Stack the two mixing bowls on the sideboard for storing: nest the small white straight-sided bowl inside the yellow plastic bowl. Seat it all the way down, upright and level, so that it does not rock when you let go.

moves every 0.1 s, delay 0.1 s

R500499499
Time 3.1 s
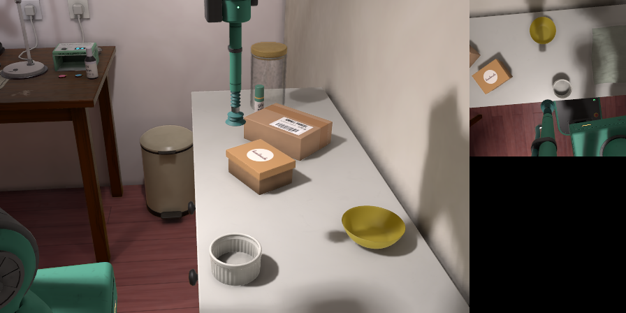C529 R503582430500600500517500401040e440486360

R500502497
R500508494
R500518487
R500529481
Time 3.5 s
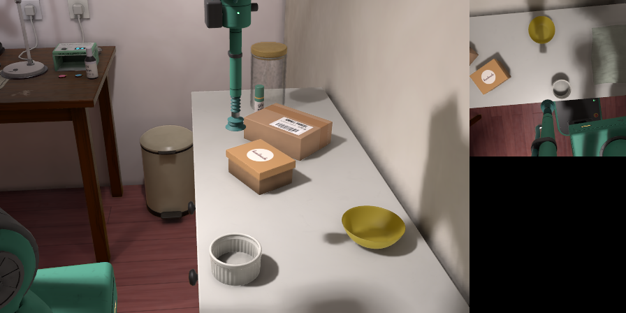C529 R503587427500600500517500401040e440486359

R500538477
R500545476
R500548478
R500550481
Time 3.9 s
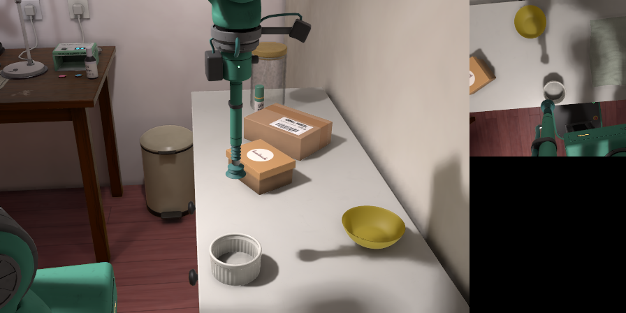C529 R503606418500600500517500401040e441487359

R500546486
R500540491
R500529495
R500519498
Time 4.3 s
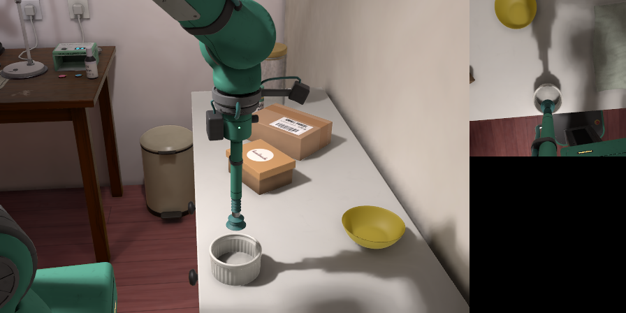C529 R503624414500600500517500401040e446489363

R500510499
hold
hold
hold
hold
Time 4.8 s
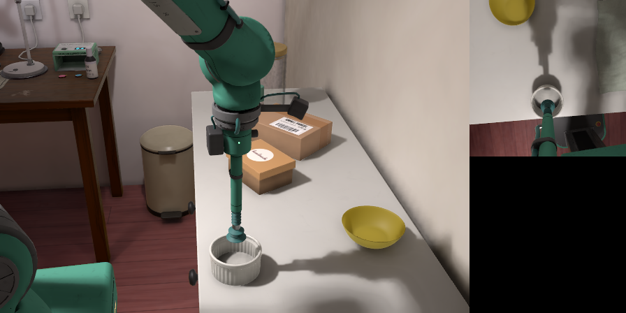C529 R503626414500600500517500401040e447490364

hold
R500498499
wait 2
R500500500500500500460
R500504500
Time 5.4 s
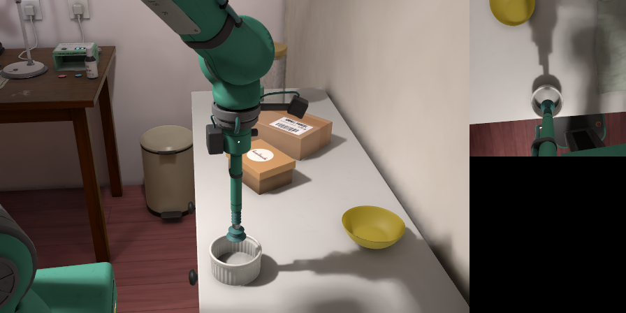C529 R503626414500600500517500401040e447490364

R500509499
R500516499
R500522499
R500524499
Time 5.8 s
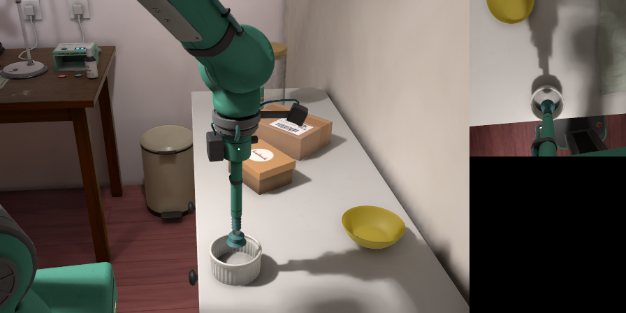C529 R503632414500600500517500401000e450491367

R500521499
R500515499
R500510500
R500507500
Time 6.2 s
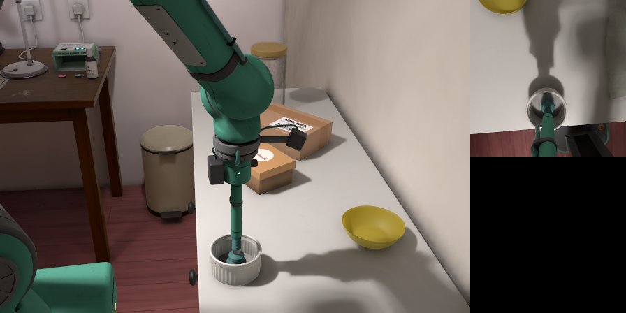C529 R503640413500600500517500401000e454493370

R500505499
R500502499
hold
hold
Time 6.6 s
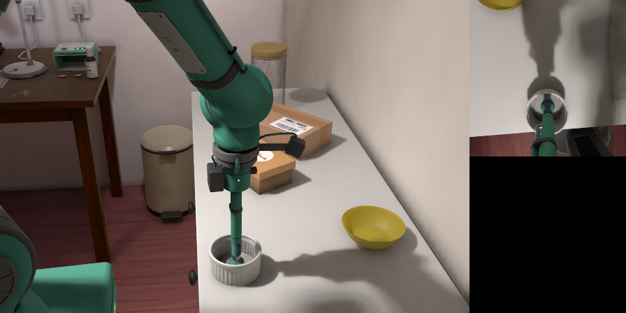C529 R503642413500600500517500401000e455494371

R501495500
R502489500
R506480502
R511473504
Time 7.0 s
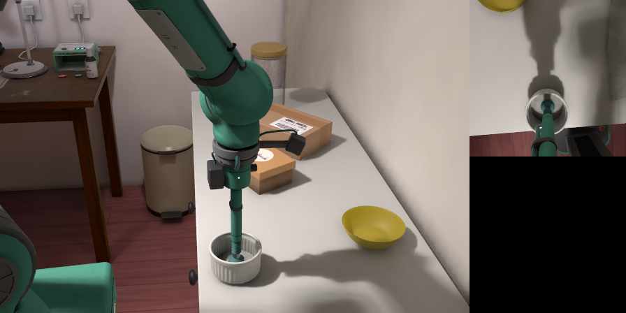C529 R504639413500600500517500401000e453493369

R522471507
R534472511
R543479514
R548487516
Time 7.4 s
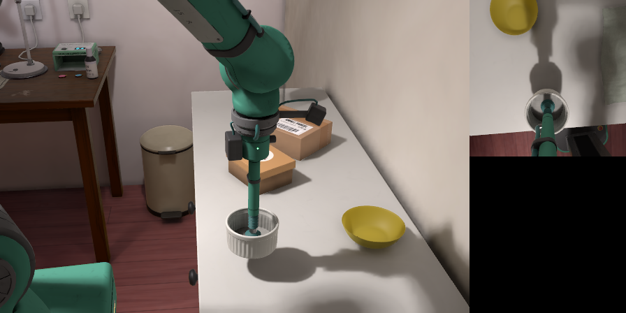C529 R515627417500600500517500401000e457493370

R550493517
R552496517
R551499517
R551500517
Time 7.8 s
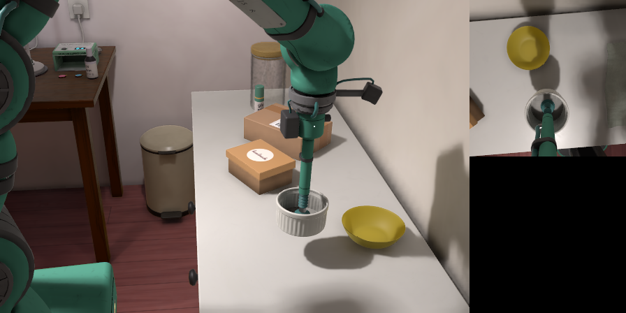C529 R537624425499600499517500401000e472500379

R551501516
R548502516
R541504514
R533506511
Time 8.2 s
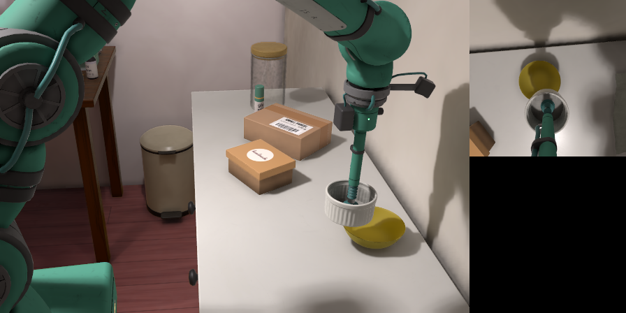C529 R560626433499600499517499401000e486511386

R522507507
R512507503
R505504501
hold
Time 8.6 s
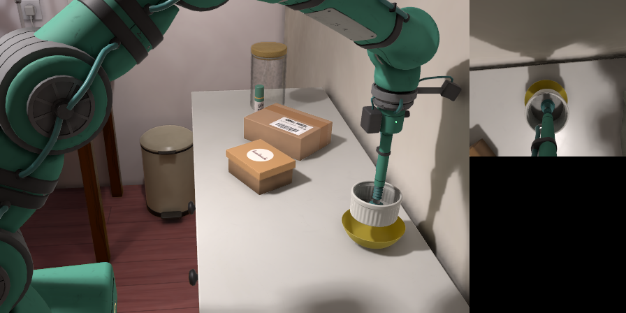C529 R566629435500600500517500401000e491515388

hold
hold
R501504500
R501509501
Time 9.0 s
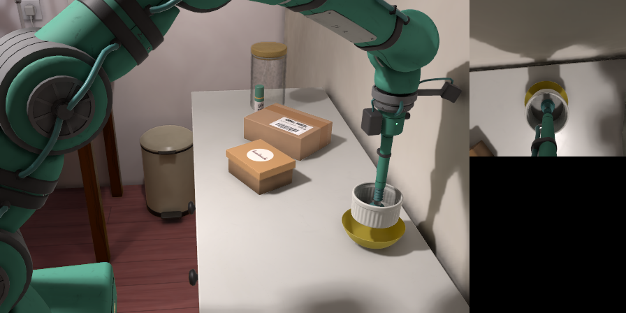C529 R566630435500600500517500401000e491516388

R501515501
R501516500
R501515500
R500512500
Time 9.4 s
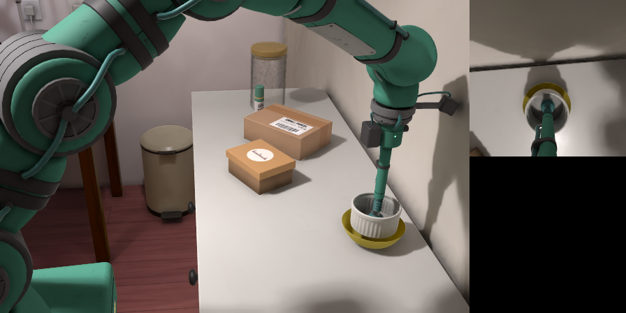C529 R566636435500600500517500401000e493518389

R500508500
R500505499
R501504499
R501504500
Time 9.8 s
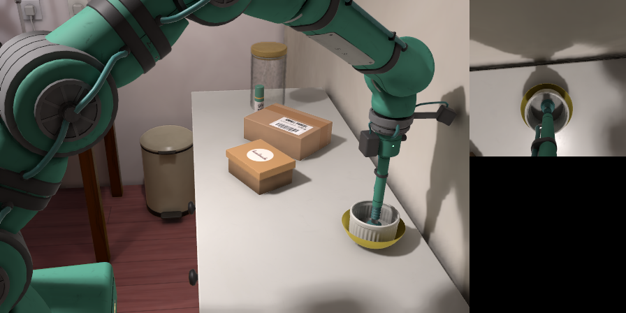C529 R566639435500600500517500401000e494519390

hold
hold
R500503499500500500530
R500502499
